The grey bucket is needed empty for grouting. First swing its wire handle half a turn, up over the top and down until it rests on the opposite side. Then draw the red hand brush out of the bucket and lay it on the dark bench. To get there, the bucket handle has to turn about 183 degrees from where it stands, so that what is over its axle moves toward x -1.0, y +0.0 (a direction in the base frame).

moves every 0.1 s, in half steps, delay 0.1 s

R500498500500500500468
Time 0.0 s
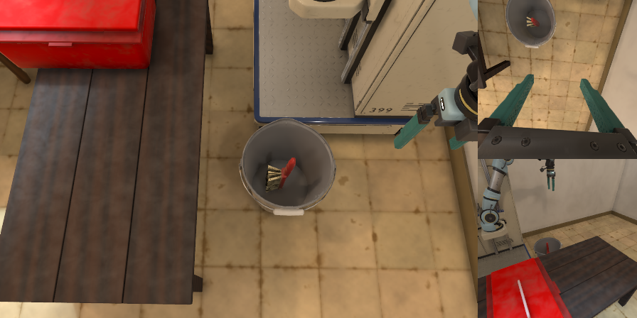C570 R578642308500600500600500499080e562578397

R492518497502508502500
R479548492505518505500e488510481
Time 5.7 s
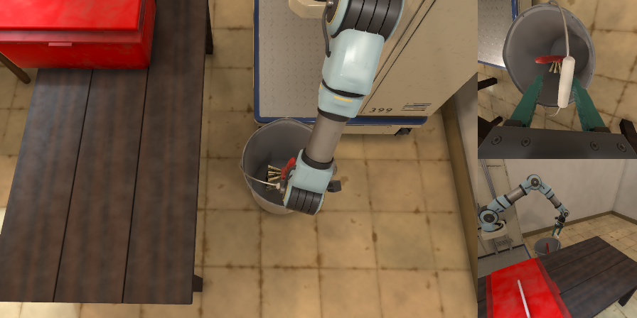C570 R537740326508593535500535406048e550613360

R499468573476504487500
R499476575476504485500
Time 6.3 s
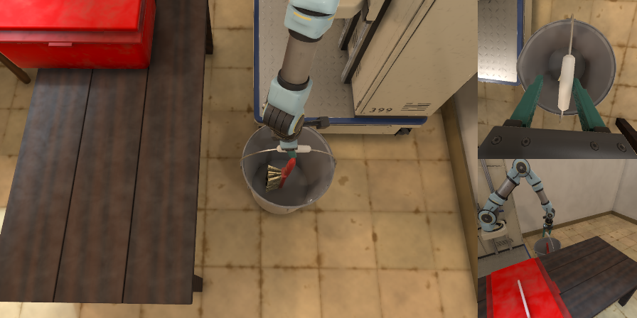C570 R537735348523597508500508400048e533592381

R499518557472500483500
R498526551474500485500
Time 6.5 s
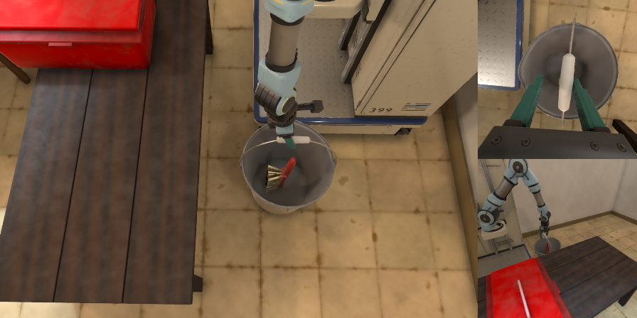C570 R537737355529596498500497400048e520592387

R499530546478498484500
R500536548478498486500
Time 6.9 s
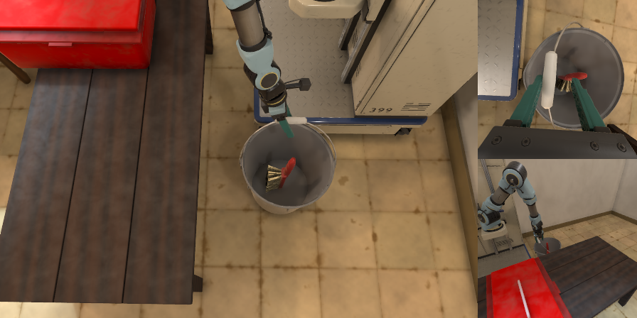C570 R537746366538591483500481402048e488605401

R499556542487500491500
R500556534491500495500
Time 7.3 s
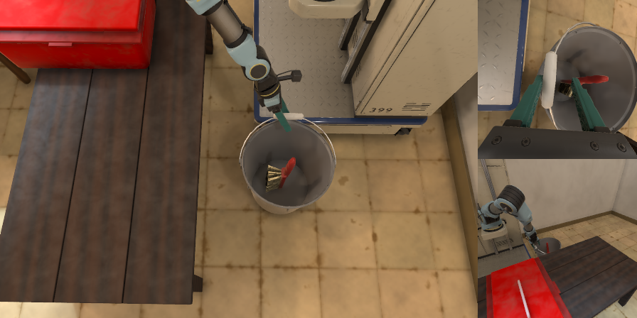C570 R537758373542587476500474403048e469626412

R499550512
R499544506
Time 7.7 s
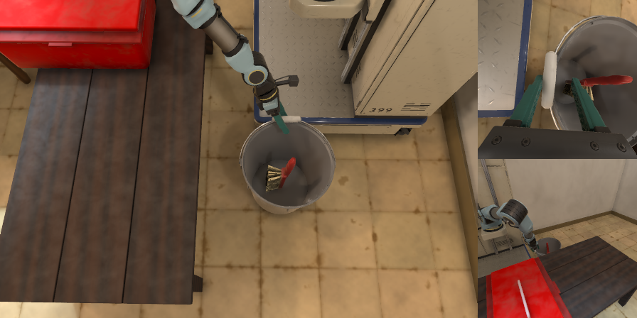C570 R537768375542587476500474403048e465638411

R500528500
R500524498
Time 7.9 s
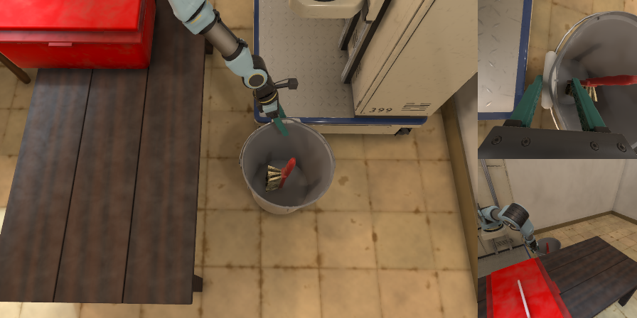C570 R537772375542588476500474403048e464642411

R500522498
R500514498
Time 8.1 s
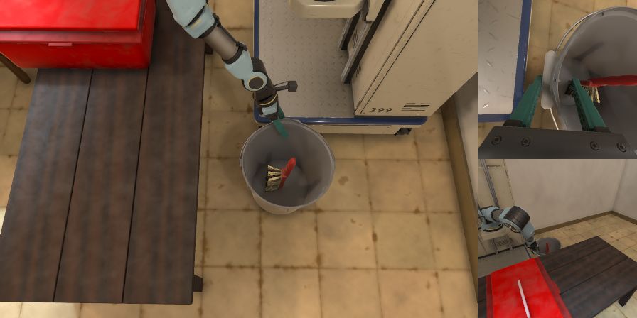C570 R537774375542588476500474403048e464645410

R500506500
hold
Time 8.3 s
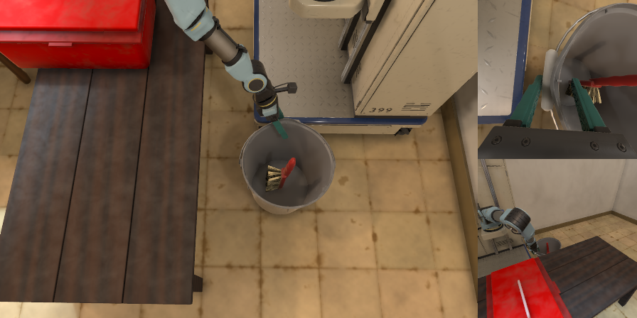C570 R537775374542588476500474403048e463646410

hold
hold
R489474505
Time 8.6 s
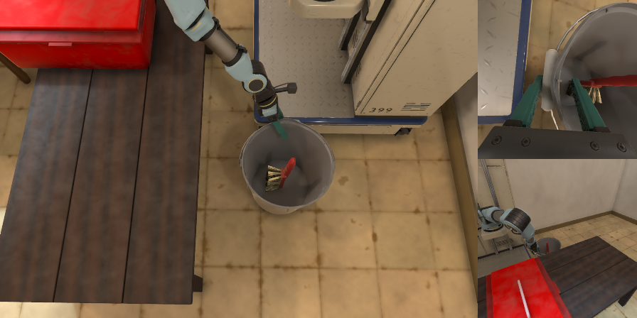C570 R537775375542588476500474403048e463646410

R477450513
R473436513500500502500
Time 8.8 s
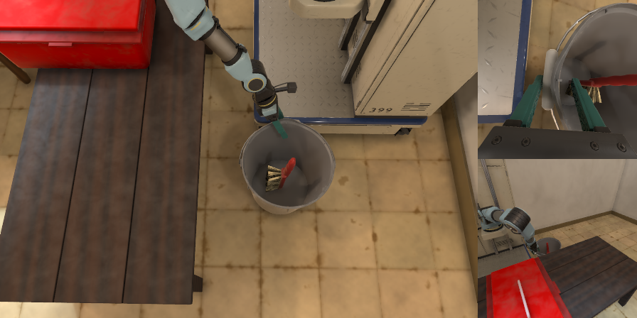C570 R535771375542588476500474403048e464639413

R478432505503500508500
R496442480506502519500
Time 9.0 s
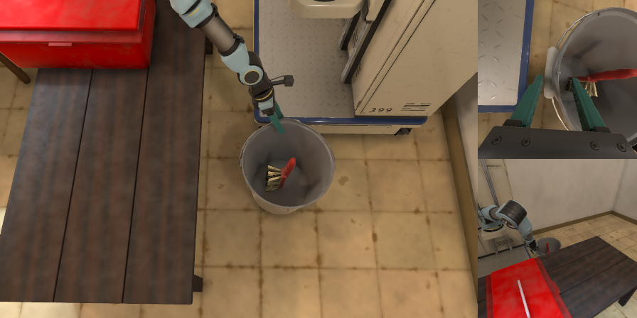C570 R533764377541588477500474403048e468628413

R515456458509504529500
R526464449510504533500
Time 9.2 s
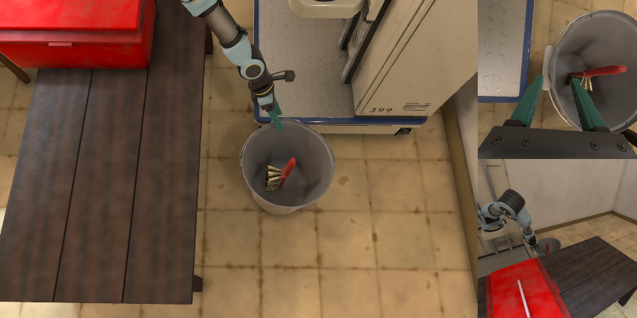C570 R534758372530593480501478402048e477619403

R526466449510504535500e644420386
R526472447510504535500e657432399
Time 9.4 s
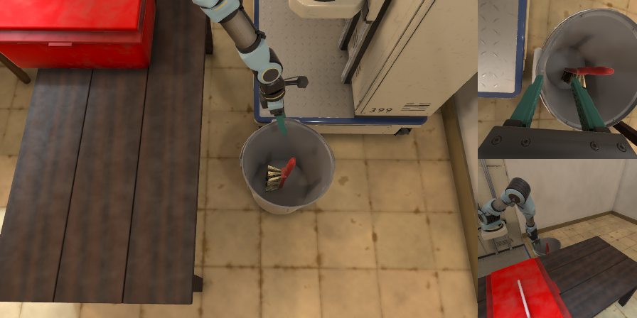C570 R536755368521596482502481402048e492610391

R526478445510506537500e663446412
R528486444510506537500e656466425
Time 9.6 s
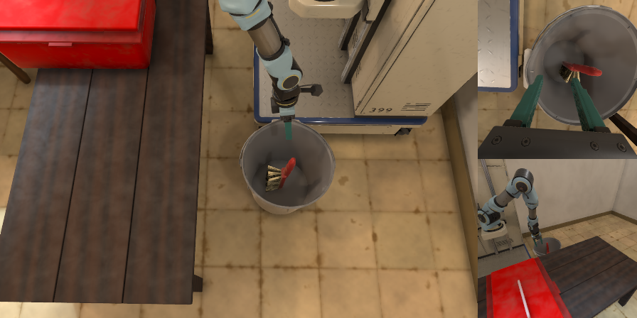C570 R538752362508599486503486401048e510604381

R526492447510504537500e644484437
R526498447510504535500e628504445
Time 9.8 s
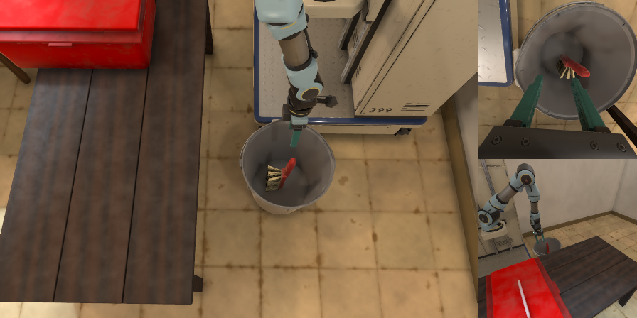C570 R541751356494599490502490401048e525602374

R528504446510506535500e605522449
R526508451510506535500
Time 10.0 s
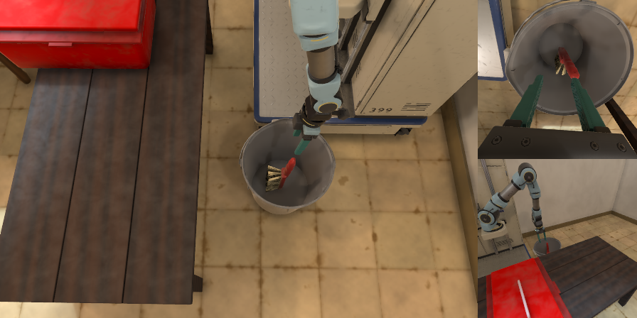C570 R544751350481598494502494400048e537604368

R525506455510504533500
R517502472507502521500
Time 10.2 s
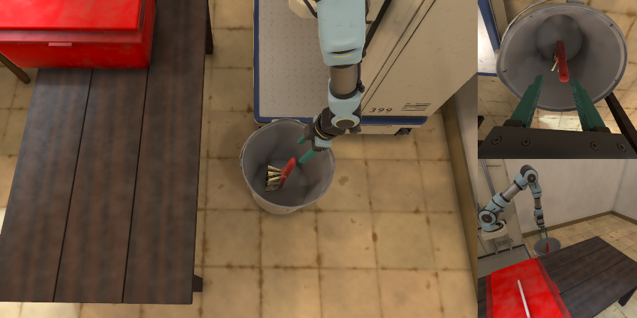C570 R547752344468595498500498400048e544609364

hold
hold
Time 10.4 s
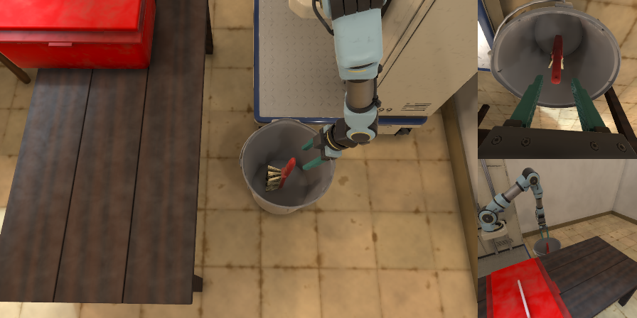C570 R548752342462593501500501400048e545610362

hold
hold
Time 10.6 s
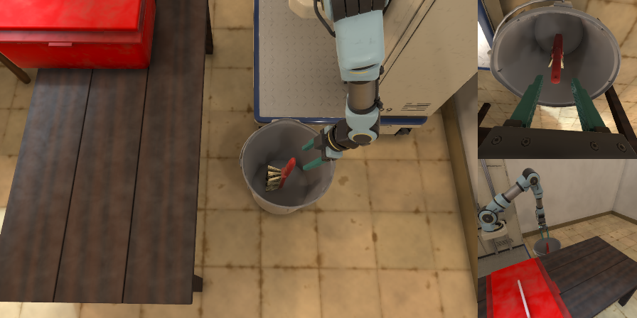C570 R548752342462593500500500400048e546610362

hold
R498500500
hold
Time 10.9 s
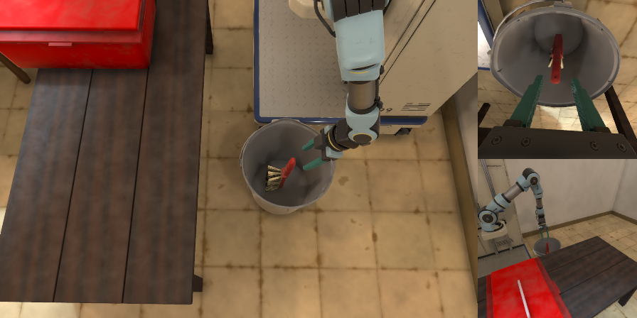C570 R548752342462593500500500400048e545610362

hold
hold
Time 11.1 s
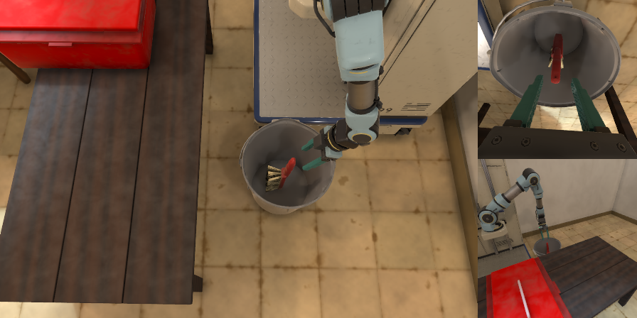C570 R548752342462593500500500400048e545610362

R490528503
R478556505
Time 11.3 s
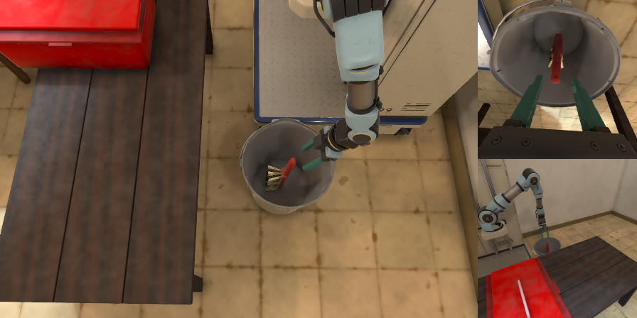C570 R547755342462593500500500400048e545612361

R472566505
R474564503
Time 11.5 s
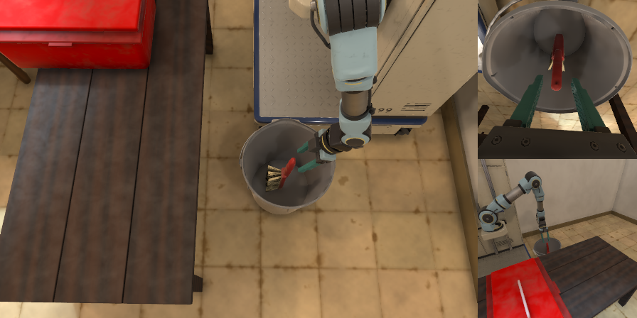C570 R544762343462593501500500400048e545618358

R474564501
R476560501
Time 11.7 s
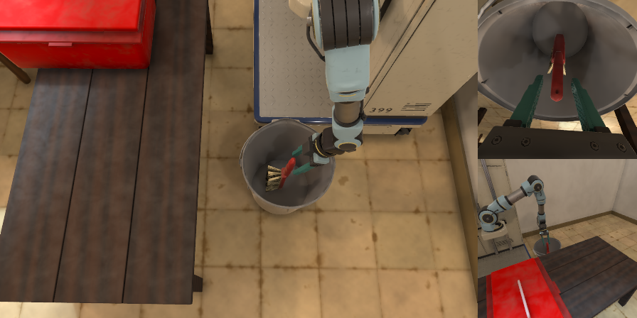C570 R541769343462593501500501400048e544624355

R480552500
R482542500
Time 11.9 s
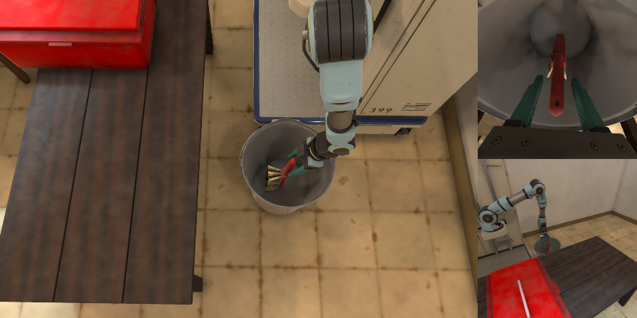C570 R539776343462593501500501400048e543629353

R490522499
R496506500
